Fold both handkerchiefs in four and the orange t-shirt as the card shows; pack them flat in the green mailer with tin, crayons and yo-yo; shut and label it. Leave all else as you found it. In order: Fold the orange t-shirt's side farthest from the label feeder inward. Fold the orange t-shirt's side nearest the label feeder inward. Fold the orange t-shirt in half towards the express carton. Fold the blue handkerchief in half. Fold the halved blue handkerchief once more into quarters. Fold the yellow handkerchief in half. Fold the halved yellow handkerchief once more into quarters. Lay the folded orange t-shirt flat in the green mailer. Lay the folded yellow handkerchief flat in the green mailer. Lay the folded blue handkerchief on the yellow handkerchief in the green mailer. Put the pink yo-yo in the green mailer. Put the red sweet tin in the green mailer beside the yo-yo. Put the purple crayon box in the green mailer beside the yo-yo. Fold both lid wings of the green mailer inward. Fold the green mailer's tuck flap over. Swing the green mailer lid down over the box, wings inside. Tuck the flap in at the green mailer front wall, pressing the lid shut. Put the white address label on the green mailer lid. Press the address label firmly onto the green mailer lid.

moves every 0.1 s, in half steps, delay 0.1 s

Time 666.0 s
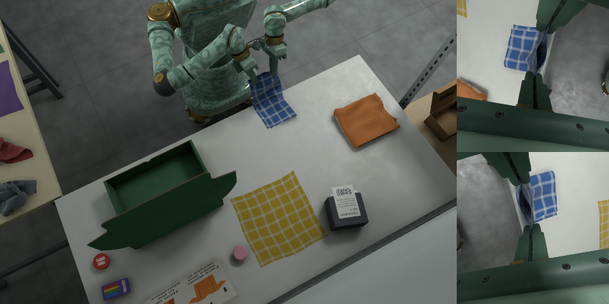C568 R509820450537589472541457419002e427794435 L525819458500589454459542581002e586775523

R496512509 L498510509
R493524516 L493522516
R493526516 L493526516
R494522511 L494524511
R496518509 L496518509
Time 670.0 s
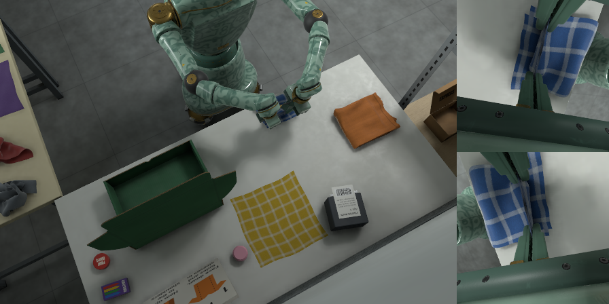C568 R523848423511596525544517412002e454806443 L540847432474596505456483588002e567796501

R506508501 L506510499
R504506501 L504506499
hold
R500500500
hold
R500500500500500500514 L500502500498500500514
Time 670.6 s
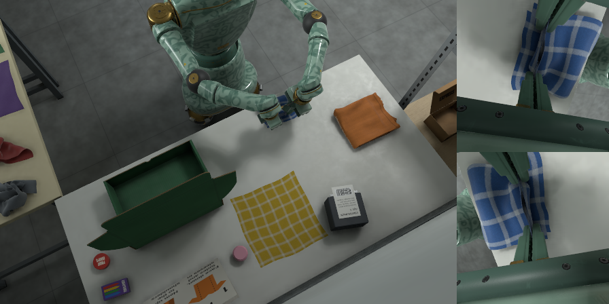C568 R524850423511596524544517412002e456807444 L541849432474596506456482588002e567797500

R500500498 L502502500
R502500498500500500517 L502502498500500500512
R502498498498500500500 L501496496498500498500
R501496496496500499504 L501496496495500497503
R503496495493500497500 L503496495493500497500
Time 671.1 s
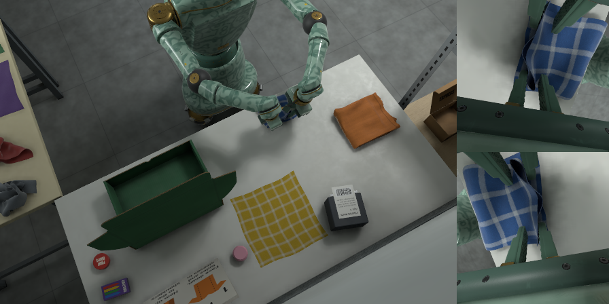C568 R524850422511596524544517412023e456806445 L541849431474597505456484588023e567798500

R503498495493500497503 L503498495493500497503
R503498493495500497500 L503498493495500497500
R502496491493500497500 L503496493495500497500
R504494491491500496500 L502492491491500496500
R506488489489500494500 L506488489487500494500
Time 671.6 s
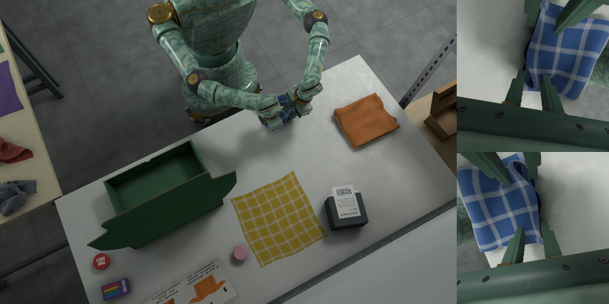C568 R525850420514597518545510411026e455806444 L542848429477597500455490589026e567797501

R506482489489500494500 L506484489487500494500
R505478493488500492500 L504480491489500494500
R501474496486500492500 L501474496489500494500
R498470500487500494503 L500470500487500494503
R499464504487500494500 L499464504487500494500e522474518
